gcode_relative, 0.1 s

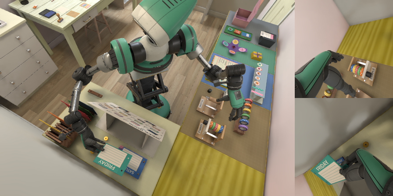R 467 -462 924, 73 67 -17, 21 -45 -87, 0, tips 16 41 123, 21 52 126, 4 52 124, -12 51 120, -28 49 109. L 540 203 1055, 0 0 -100, -100 0 0, 96, tips 15 12 123, 21 -106 124, 4 -106 125, -13 -107 122, -28 -104 102. Base. Camera 673 -336 1739, -44 23 -87, 39 92 5

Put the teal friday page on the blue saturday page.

T1 G91 G1 X7.2 Y14.0 Z-5.9 A2.3 B3.6 C0.0 S0.0
